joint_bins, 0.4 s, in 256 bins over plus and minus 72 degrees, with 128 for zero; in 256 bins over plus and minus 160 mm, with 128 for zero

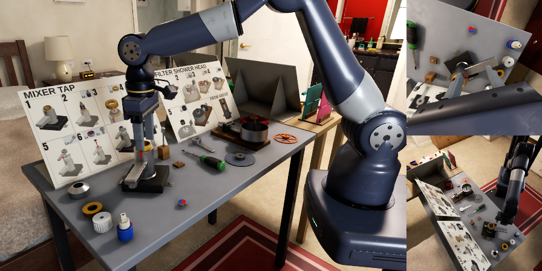R joints 0 43 64 0 73 5, 602 0 976, 0 0 -100, 8 100 0, 55. Torso joints 480. Base. Camera 384 623 1271, 10 -91 -40, -99 -11 1

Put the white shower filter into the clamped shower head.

112 146 98 128 140 131 126 128 128 128 128
